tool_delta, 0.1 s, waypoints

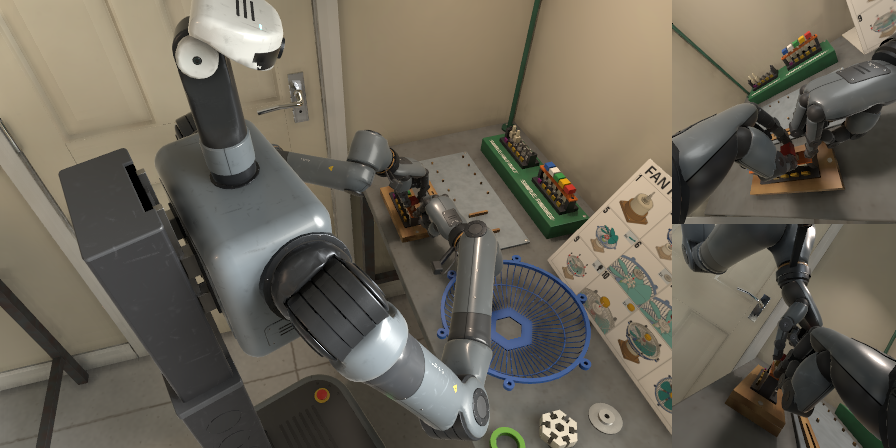R 145 841 830, -34 68 65, -23 -73 64, 0, tips 23 44 81, 24 50 125, 6 44 75, -13 40 67. L 127 816 861, 4 100 1, -83 4 -55, 5, tips 20 -33 124, 25 -62 125, 6 -45 63, -14 -43 56. Base. Camera 897, -5 72 69, 100 7 0

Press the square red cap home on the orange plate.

R498492507504499501500t500500500i499490496m500500500r500500500 L499498501500500500495t502490497i499510497m500500500r500500500 B500500500
